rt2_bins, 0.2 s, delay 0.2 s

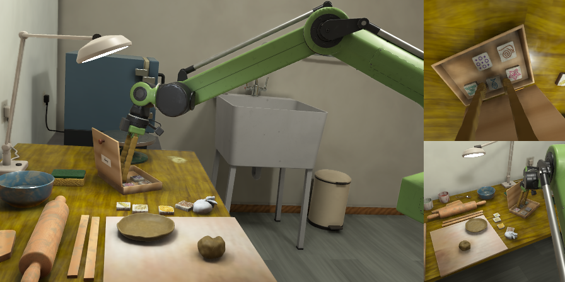R 671 -792 33, 24 -6 -97, 23 97 0, 40. Camera 1283 322 447, -64 -74 -22, -77 64 10

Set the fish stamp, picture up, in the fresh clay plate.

0 128 128 127 128 128 128 189
